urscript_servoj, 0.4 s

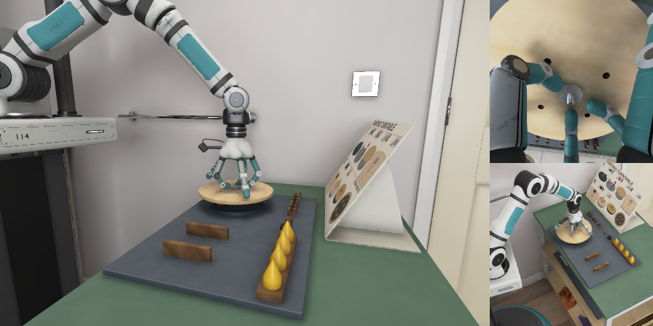R joints -30 45 92 0 42 -30, 562 293 67, 0 0 -100, 50 87 0, 40, tips 0 -28 133, 113 -36 129, 16 23 133, -16 22 133, -112 -36 130. Torso joints 666. Base. Camera 928 -368 288, -45 87 -19, 89 46 0
servoj([-0.5258, 0.7920, 1.6110, 0.0062, 0.7387, -0.5240])
rq_move(191)
set_thumb([0.000, -0.028, 0.133])
set_index([0.113, -0.036, 0.129])
set_middle([0.016, 0.023, 0.133])
set_ring([-0.016, 0.022, 0.133])
set_little([-0.112, -0.036, 0.130])
set_torso([0.666])
set_base([0.000, 0.000, 0.0000])

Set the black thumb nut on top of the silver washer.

servoj([-0.5252, 0.7311, 1.6205, 0.0058, 0.7903, -0.5241])
set_thumb([0.000, -0.027, 0.133])
set_index([0.112, -0.036, 0.130])
set_little([-0.113, -0.037, 0.129])
